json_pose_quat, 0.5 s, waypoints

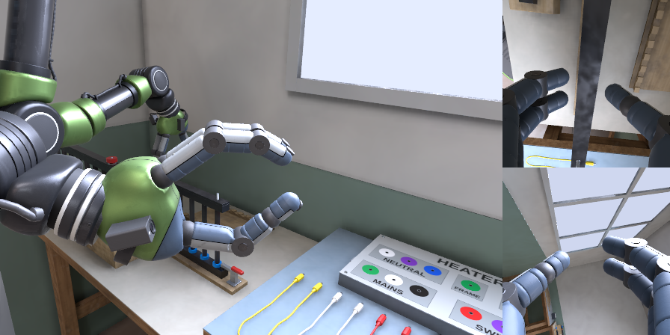R 404 -222 508, 97 0 25, -25 0 97, 30, tips 0 -24 146, 12 23 147, -12 23 147. L 226 460 282, -2 -3 -100, 70 71 -3, 33, tips 0 26 146, 12 -24 147, -12 -24 146. Base. Camera 357 -504 619, 8 94 -34, 100 -8 3
{"right": {"position": [0.404, -0.222, 0.508], "rotation": [0.561, 0.432, 0.431, 0.559], "gripper": 0.030, "thumb": [0.000, -0.024, 0.146], "index": [0.012, 0.023, 0.147], "middle": [-0.012, 0.023, 0.147]}, "left": {"position": [0.226, 0.460, 0.282], "rotation": [0.005, -0.380, -0.925, 0.016], "gripper": 0.033, "thumb": [0.000, 0.026, 0.146], "index": [0.012, -0.024, 0.147], "middle": [-0.012, -0.024, 0.146]}, "base": [0.000, 0.000, 0.000]}

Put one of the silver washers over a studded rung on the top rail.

{"left": {"position": [0.225, 0.460, 0.309], "rotation": [0.005, -0.380, -0.925, 0.018], "thumb": [0.000, 0.026, 0.145], "index": [0.012, -0.023, 0.147]}}
